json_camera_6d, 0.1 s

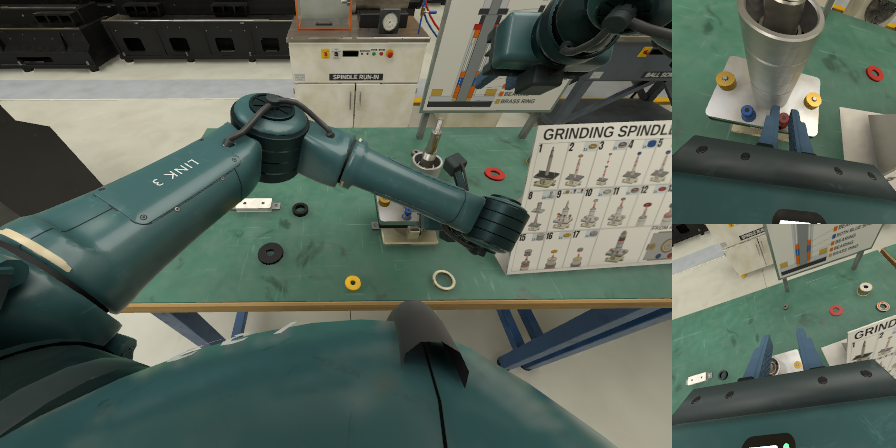R 242 -216 388, 6 -17 98, 100 7 -5, 34. L 200 -31 538, -1 -15 99, 100 -1 1, 14. Base. Head 15 50. Camera 502, 0 -64 -77
{"right": {"position": [0.242, -0.216, 0.388], "rotation": [0.061, -0.983, -0.173, 0.996, 0.070, -0.051], "gripper": 0.034}, "left": {"position": [0.200, -0.031, 0.538], "rotation": [-0.014, -0.989, -0.150, 1.000, -0.015, 0.007], "gripper": 0.014}, "base": [0.000, 0.000, 0.000], "head": [0.263, 0.873]}

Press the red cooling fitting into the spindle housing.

{"right": {"position": [0.243, -0.216, 0.390], "rotation": [0.061, -0.983, -0.171, 0.996, 0.071, -0.051], "gripper": 0.034}, "left": {"position": [0.200, -0.029, 0.542], "rotation": [-0.013, -0.990, -0.143, 1.000, -0.014, 0.006], "gripper": 0.004}, "base": [0.000, 0.000, 0.000], "head": [0.263, 0.873]}
